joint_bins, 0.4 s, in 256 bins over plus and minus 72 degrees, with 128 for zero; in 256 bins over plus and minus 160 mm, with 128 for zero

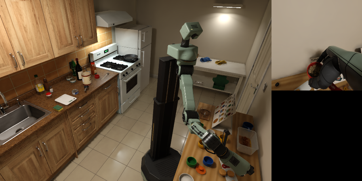R joints 26 53 65 48 -95 -7, 781 -118 1273, -9 60 -79, 99 15 0, 40, tips 20 14 149, 20 93 150, 8 54 76, -14 51 68. Torso joints 821. Base. Camera 1057 -873 2085, -78 35 -52, 40 92 1

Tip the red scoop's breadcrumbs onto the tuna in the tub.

119 116 141 132 121 123 55 128 128 128 128 128 128 128 128 128 128 128 128 128 128 128 128
